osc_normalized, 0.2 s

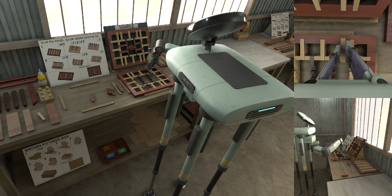R 701 34 56, 41 8 -91, 20 -98 0, 13. Base. Camera -547 612 861, 70 -34 -63, -35 -93 11

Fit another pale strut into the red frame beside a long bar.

[-0.002, 0.002, -0.028, 0.000, 0.000, 0.000, 1.00, 0.000, 0.000, 0.000]
